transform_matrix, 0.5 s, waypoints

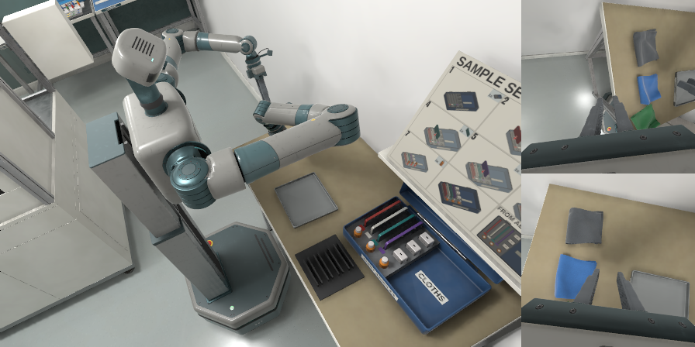R 478 44 102, 37 -4 -93, 1 -100 4, 42. L 497 381 134, 2 -35 -94, 1 -94 35, 23. Base. Camera 135 -803 1078, 12 63 -77, 90 -40 -18
right matrix: 0.929 0.007 0.371 0.478 0.022 -0.999 -0.035 0.044 0.370 0.041 -0.928 0.102; gripper: 0.042
left matrix: 1.000 0.008 0.017 0.497 0.014 -0.935 -0.354 0.381 0.013 0.354 -0.935 0.134; gripper: 0.023
base: 0.000 0.000 0.000

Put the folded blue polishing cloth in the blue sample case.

right matrix: 0.905 0.057 0.421 0.468 0.068 -0.998 -0.010 0.178 0.419 0.037 -0.907 0.067
left matrix: 0.992 0.003 0.124 0.465 0.055 -0.908 -0.415 0.460 0.111 0.418 -0.902 0.118
